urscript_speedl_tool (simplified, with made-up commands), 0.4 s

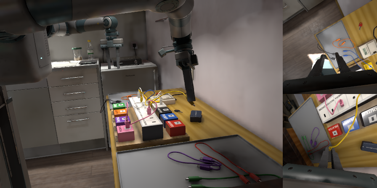R 172 245 790, 7 92 -39, 37 34 87, 11. L -179 187 1343, -1 100 0, 98 1 -18, 46. Base. Camera 400, -2 26 96, 100 6 0

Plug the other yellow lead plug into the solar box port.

right: speedl(in_tool([0.115, 0.129, -0.137, -0.34, 0.48, 0.27]), a=5)
right: rq_move(255)
left: speedl(in_tool([0.000, 0.000, 0.000, 0.00, 0.00, 0.00]), a=5)
left: rq_move(164)
set_base([0.000, 0.000, 0.000])
